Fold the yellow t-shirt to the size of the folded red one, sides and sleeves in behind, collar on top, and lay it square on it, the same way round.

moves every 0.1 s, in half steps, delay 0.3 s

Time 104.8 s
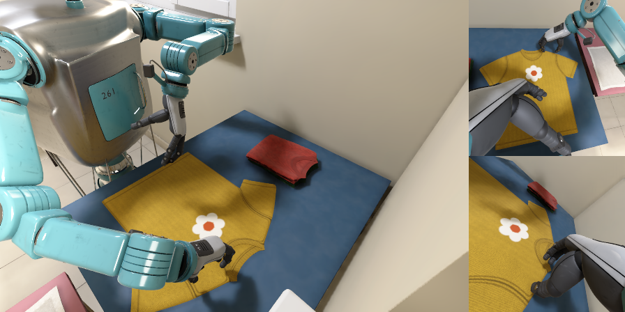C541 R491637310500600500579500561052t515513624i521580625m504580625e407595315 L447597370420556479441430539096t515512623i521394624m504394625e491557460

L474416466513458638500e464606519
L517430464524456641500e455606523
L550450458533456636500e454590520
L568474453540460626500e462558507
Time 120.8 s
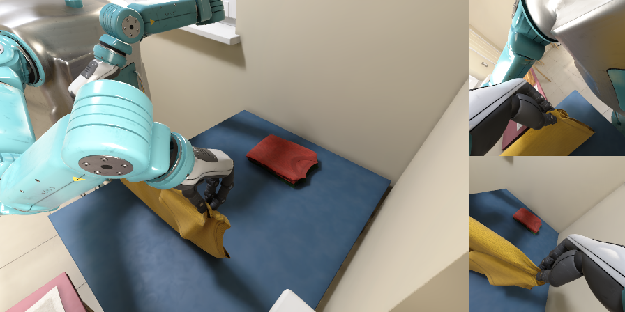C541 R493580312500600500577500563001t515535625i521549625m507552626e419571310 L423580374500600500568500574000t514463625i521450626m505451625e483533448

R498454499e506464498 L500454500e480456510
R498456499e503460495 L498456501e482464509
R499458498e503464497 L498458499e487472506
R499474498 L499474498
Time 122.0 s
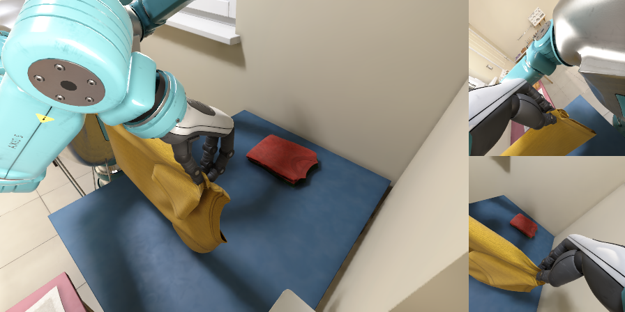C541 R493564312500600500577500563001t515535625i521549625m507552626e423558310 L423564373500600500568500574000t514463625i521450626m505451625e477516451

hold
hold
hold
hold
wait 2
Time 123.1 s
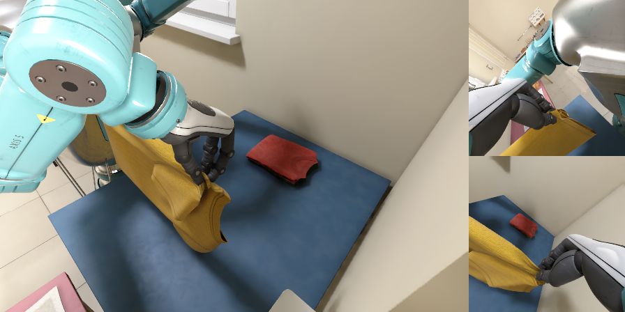C541 R493564312500600500577500563001t515535625i521549625m507552626e423558310 L423564374500600500568500574000t514463625i521450626m505451625e477517452

R521526523 L521526523
R524528524500502500500 L522528525
R524528524 L521526523
R521528523 L521526523e514508527
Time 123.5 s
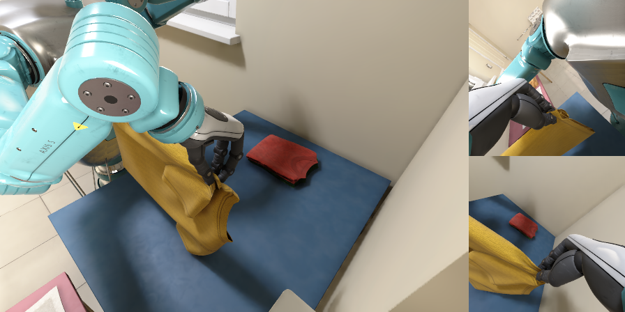C541 R497569316500600500577500563001t515535625i521549625m507552626e424561312 L427569378500600499568500574000t514463625i521450626m505451625e481519456

R521528523500502500500 L521528523502500499500
R521526523 L522528525
R521528523500502500500 L522528525
R521528523 L522526525
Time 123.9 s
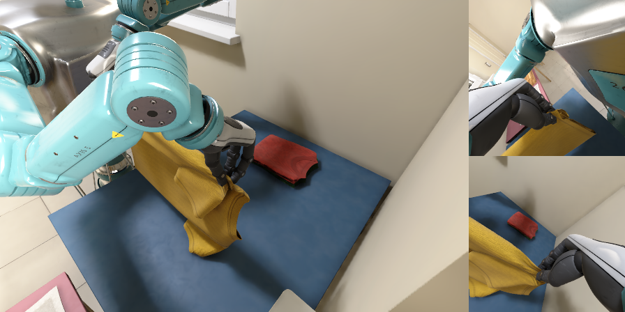C541 R502575321500600500578500563001t515535625i521549625m507552626e427565314 L431575383500600499568500574000t514463625i521450626m505451625e485522461

R522526525501502498500 L521526523
R522526525 L521526523
R521528523500502500500 L521528523
R521528523500502500500 L522528525
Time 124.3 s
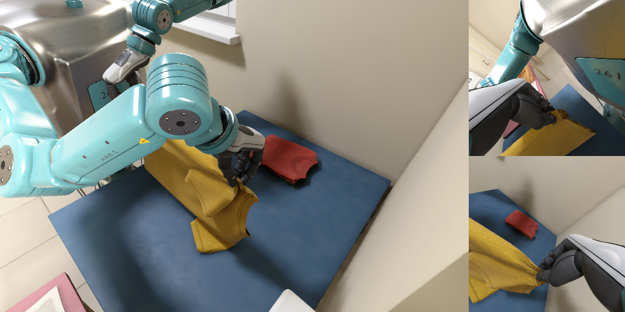C541 R506581326500600500579501561001t515535625i521549625m507552626e429568317 L436581388500600500568500574000t514463625i521450626m505451625e488526467

R523528522500502500500 L522526525e508512527
R521524523500502500500 L521524523
R521522521 L519524522
R519522522500502500500 L519522522
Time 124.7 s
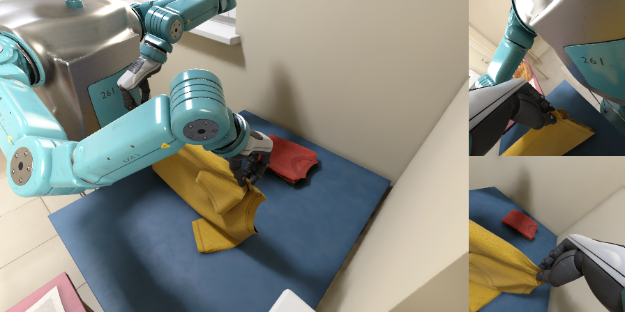C541 R511587332500600500580500560001t515535625i521549625m507552626e431571320 L441587393500600500568500574000t514463625i521450626m505451625e490530473

R519522522 L521522521
R519522522499502498500 L519522522
R521522521499502498500 L519522522
R520522519500504500500 L519522522
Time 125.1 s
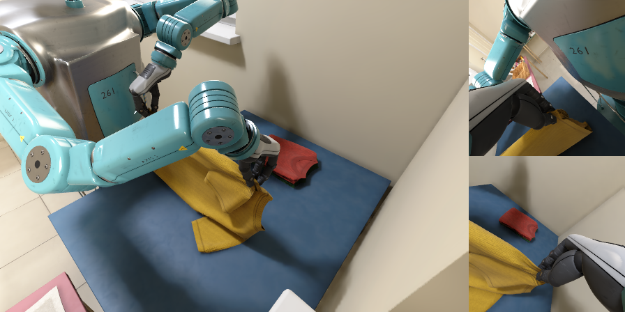C541 R516592337500600500581500559001t515535625i521549625m507552626e433572323 L445592398500600500568500574000t514463625i521450626m505451625e492533479

R521522521 L521522521
R519522522 L521522521
R519522522500502500500 L519522522e501510525
R519522522 L519522522
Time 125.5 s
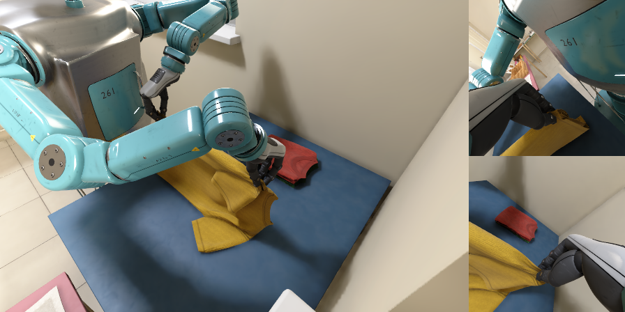C541 R520597341500600500582500557001t515535625i521549625m507552626e436574326 L449597403500600500568500574000t514463625i521450626m505451625e493537484

R519522522499502498500 L519520522
R521522521 L519522522
R518520520500502500500 L518520520
R512510513 L512512511
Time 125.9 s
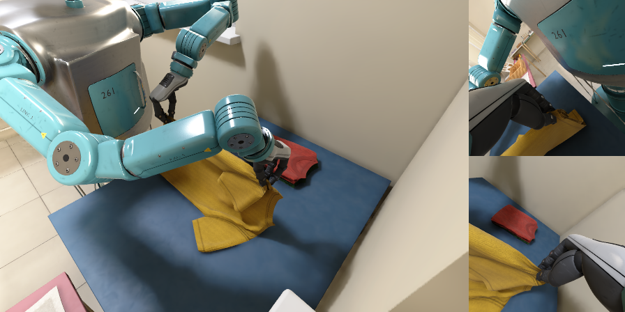C541 R524602346500600500583500556001t515535625i521549625m507552626e438575330 L454602407500600500568500574000t514463625i521450626m505451625e494540490

hold
R499500498 L500500500
hold
hold
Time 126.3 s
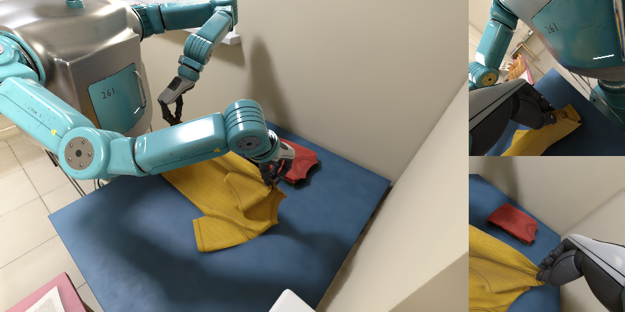C541 R528606350500600500583500555001t515535625i521549625m507552626e440575334 L457605411500600500568500574000t514463625i521450626m505451625e494543495

hold
R500500500
hold
hold
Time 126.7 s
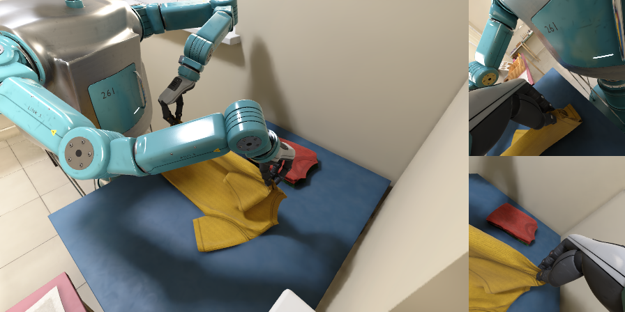C541 R528606350500600500583500555001t515535625i521549625m507552626e440575334 L457605411500600500568500574000t514463625i521450626m505451625e493543495

hold
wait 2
R494508493503498495500 L492510494503500497500
R488516487506498492500 L486518487507500494500
R484522482507498490500 L484520482508500491500
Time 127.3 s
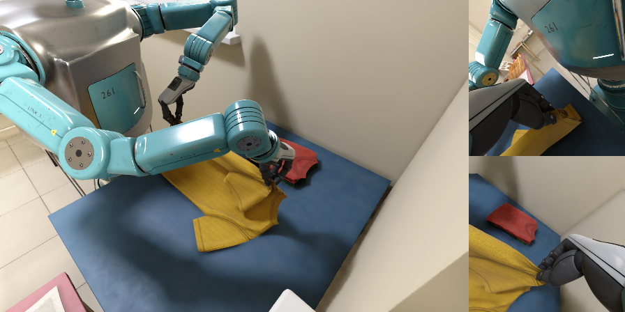C541 R528606350500600500583500555001t515535625i521549625m507552626e440575334 L457605411500600500568500574000t514463625i521450626m505451625e493543495

R484520482507496490500 L484520482510500491500
R483520484507496490500 L485520484510500491500e498480451
R483520484507496490500 L485518484508500491500
R481518478506498492500 L482516480507500494500
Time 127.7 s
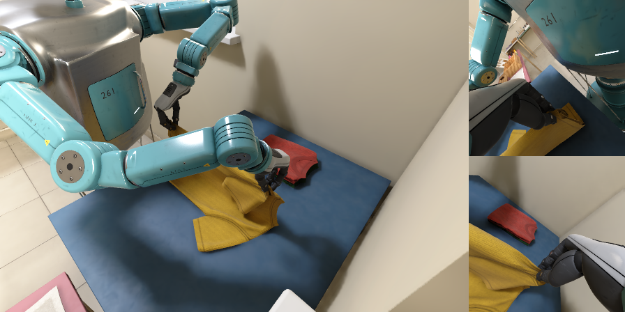C541 R525610347507600505582492557001t515535625i521549625m507552626e435582330 L454610408506600506567491573000t514463625i521450626m505451625e494541486

R479512477506498492500 L479514477507500494500
R478512475506498492500 L476512476509500493500
R478512475506498492500 L476510476507500494500
R478512475506498492500 L478510475507500494500
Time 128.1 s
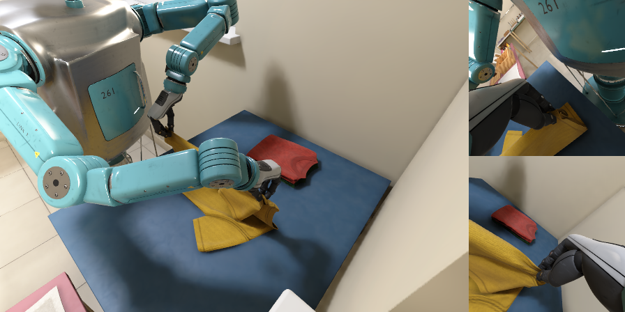C541 R522613343513599509580484558001t515535625i521549625m507552626e430586327 L451613405510599511567485573000t514463625i521450626m505451625e493539478

R476512476504496493500 L477512478507500494500
R476512476505496494500 L476512476506500492500
R478512475507498494500 L478512475506500492500e481492449
R479514477507498494500 L479514477507500494500e480492452
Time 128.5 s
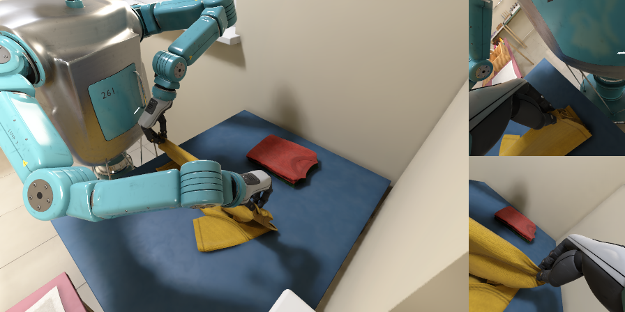C541 R516616338519597514577476559001t515535625i521549625m507552626e422592323 L446616399516597518566476571000t514463625i521450626m505451625e490538464

R479516479505498494500 L479516479505500496500e481502456
R482518480505496494500 L479516479505500496500e488518464
R481518478505496494500 L479518479505500494500e491532467
R481518476505498494500 L481518478505500494500e492538471
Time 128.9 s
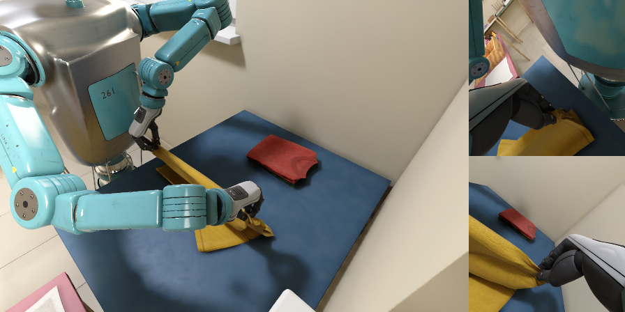C541 R512618333523596518576471559001t515535625i521549625m507552626e418594321 L442618395520596522565470570000t514463625i521450626m505451625e487537455

R479518479505498494500 L481516478505500494500e489540470
R482518480504496493500 L480516481505500494500e487540470
R481518478505496494500 L479518479505500494500e485542471
R481516476505498494500 L479518479505500494500e484542473
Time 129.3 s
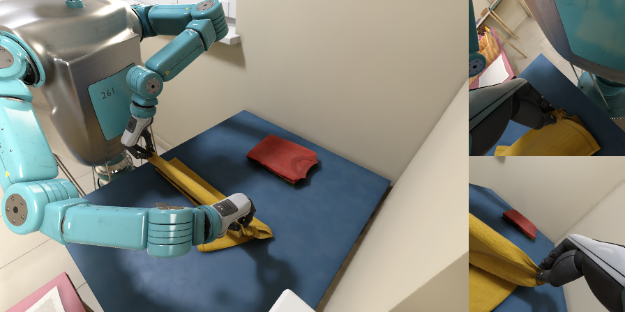C541 R508622329526594522573466559001t515535625i521549625m507552626e413596320 L438622390523594526564466569000t514463625i521450626m505451625e485542448

R482516480505498494500 L482516480505500494500e482538474
R488510489 L488510487e487524483
hold
R500500500
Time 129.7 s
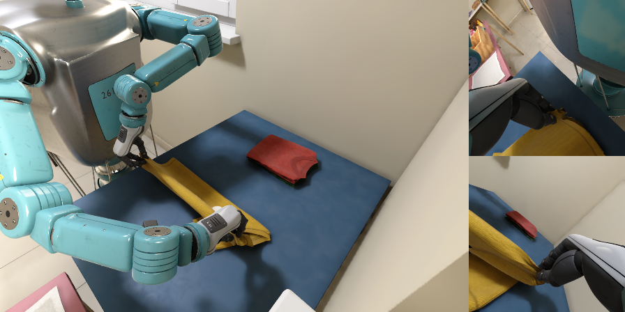C541 R504625324530592526570460559001t515535625i521549625m507552626e410598319 L434626386527592529562460568000t514463625i521450626m505451625e481551441

hold
hold
hold
hold
hold
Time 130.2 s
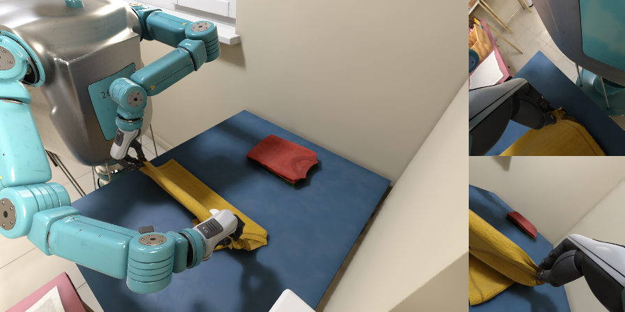C541 R503626323531591526570459559001t515535625i521549625m507552626e408598319 L433626385528591530562459568000t514463625i521450626m505451625e480555439

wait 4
R499512498501500498500 L500512500502500499500
R498524499503498495500 L498524499505500496500e491524490
R497528497505498494500 L497530497505500494500e488534489
R497526497505498494500 L497528497505500494500e488532489
R497528497505498494500 L497528497505500496500e489528491
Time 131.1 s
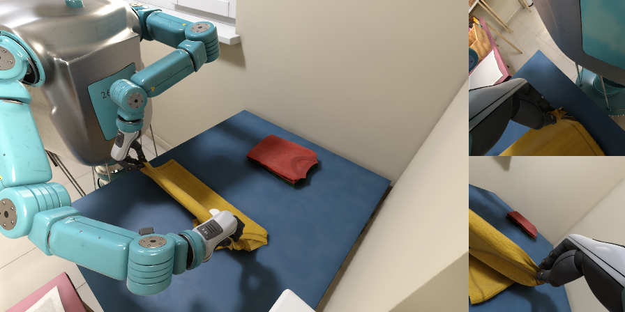C541 R503628323532591527569458559001t515535625i521549625m507552626e408599320 L433628385528591531561458567000t514463625i521450626m505451625e479555439

R497528497 L495528497503500497500e490528493
R493522491503498497500 L491524492503500497500e484528488
R488518487503498497500 L488518487503500497500e481526485
R487516485503498497500 L485516485503500497500e479524483
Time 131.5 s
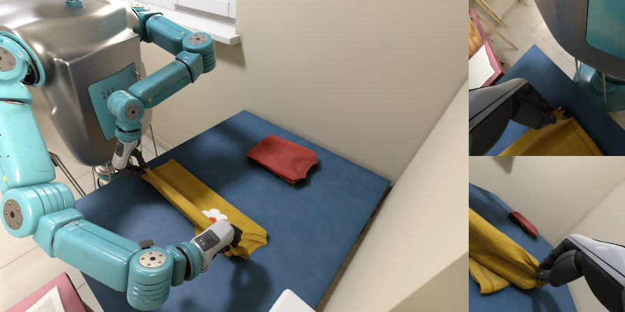C541 R503634323535589531566454559001t515535625i521549625m507552626e409601321 L432634384531589534560454566000t514463625i521450626m505451625e477562437

R485516485 L485516485e479524485
R485516485501498498500 L485516485501500498500e479524485
R485518484503498497500 L485516485501500496500e477524486
R487516483503498497500 L485516485503500497500e475524486
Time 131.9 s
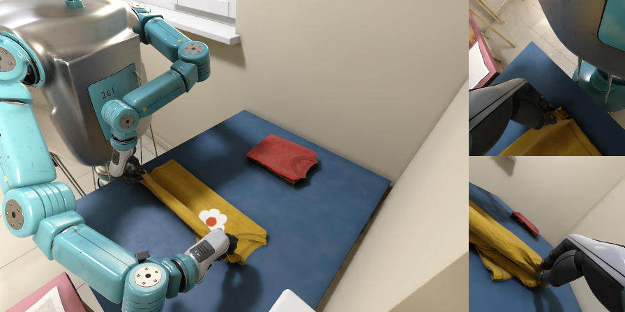C541 R500638320536587533565451559001t515535625i521549625m507552626e409601322 L430639381533587537559451564000t514463625i521450626m505451625e472569433

R487516485501498498500 L487516485503502497500e473526487
R487516485501498498500 L485518484e471546494
R488516487501498498500 L487516485501500498500e467560501
R493510491 L491510492e478542502
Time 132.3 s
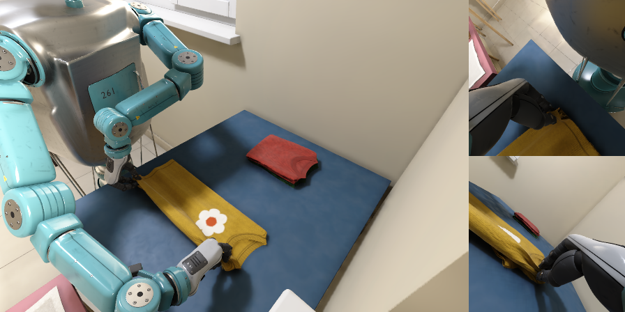C541 R497641317537586535563449558001t515535625i521549625m507552626e409601322 L427642379535586538558448563000t514463625i521450626m505451625e468573431

Le492516500
hold
hold
hold
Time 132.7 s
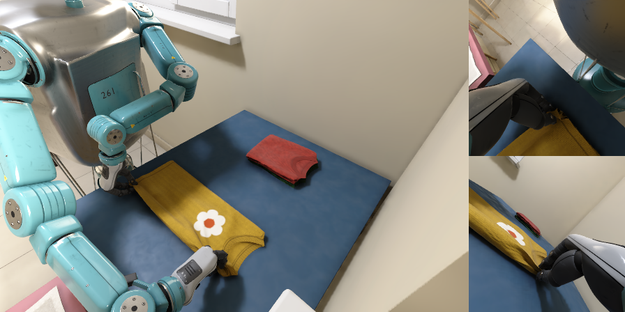C541 R495644315538585536562447559001t515535625i521549625m507552626e410600321 L425645376536585539557447563000t514463625i521450625m505451625e462582430

hold
L501500502
hold
hold
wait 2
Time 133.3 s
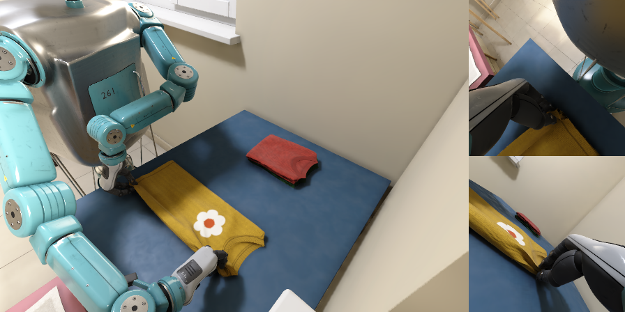C541 R495644315538585536562447559001t515535625i521549625m507552626e410600321 L425645376536585539557447563000t514463625i521450625m505451625e462583430

R499498498t504534484i498480490m498489493 Lt505467484i498520490m500508495
Rt502515494i499498498m498502498 L500498500t503486494i500499499m499494499e495510504
R499496498t500491499i500518500m498518499 L500496500t501510499i500484501m499485500e493516504
R498496501t500482500i500523500m499523500 Lt501519500i500477500m499480501e495514504
R498496499t501479500i500523499m499519500 L498498501t501524501i500477499m500483500
R499496498502500499500t500488500i500513500m500509500 L499496498t500513500i500487499m500487500e494512502
R500496500t500497500i500504500m500502500 L499496498t500504500e492514502
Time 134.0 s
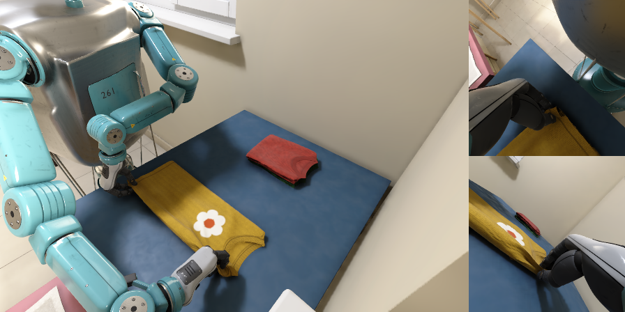C541 R495643314538585536562447559004t515536624i521554626m505557625e410600321 L425644376536585539557447563002t514461623i521445626m505444625e462584431

R500496500 L500498500m500497500e493514504
L500498500e493512504
R498494499 L500496500e495510504
R497486497497500503500 L499488498497500503500i500501500e502506506
